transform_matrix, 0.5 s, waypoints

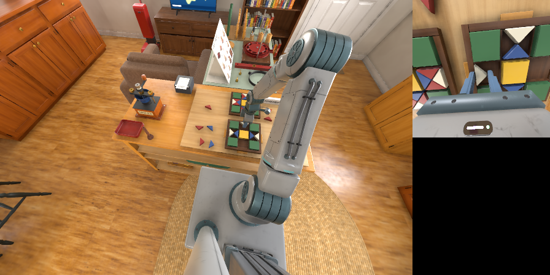R 520 17 42, -1 -1 -100, -100 -2 1, 30. Base. Camera -12 162 757, 47 9 -88, 19 -98 0
matrix: 0.017 -1.000 -0.007 0.520 -1.000 -0.017 -0.006 0.017 0.006 0.007 -1.000 0.042; gripper: 0.030
base: 0.000 0.000 0.000

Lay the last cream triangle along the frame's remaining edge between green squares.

matrix: 0.021 -1.000 -0.002 0.532 -0.999 -0.021 -0.028 0.005 0.028 0.003 -1.000 0.072; gripper: 0.042
